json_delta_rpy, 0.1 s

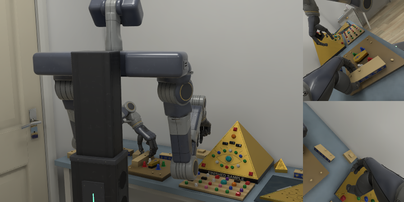R 442 -227 931, 0 0 -100, 100 0 0, 40, tips 15 19 125, 23 74 125, 7 74 125, -10 40 66, -21 39 60. L 444 25 853, 1 -1 -100, 23 97 0, 30, tips 15 -25 124, 24 -70 126, 7 -70 125, -10 -43 56, -22 -42 51. Base. Camera -1164 -520 1423, 94 30 -18, 30 -95 -2

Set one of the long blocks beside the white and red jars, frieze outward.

{"left": {"grip": 0.15}}
